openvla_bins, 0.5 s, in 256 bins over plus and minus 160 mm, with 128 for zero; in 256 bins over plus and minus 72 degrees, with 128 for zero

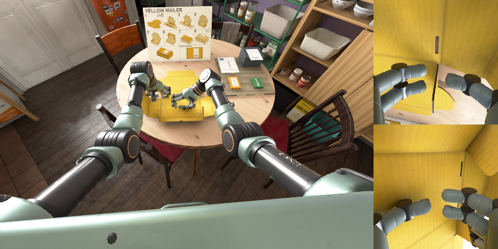R -51 -93 792, -65 44 62, -75 -30 -58, 12, tips 0 -14 127, 12 15 130, -12 15 130. L -139 -155 814, 16 24 96, -99 10 14, 22, tips 0 20 130, 12 -19 131, -12 -19 131. Base. Camera 1395, 0 -55 -84

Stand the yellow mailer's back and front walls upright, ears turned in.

128 128 128 128 128 128 51 128 128 128 128 128 128 128 128 128 126 105 143 129 128 128 44 128 128 128 128 128 128 128 128 128 128 128 128
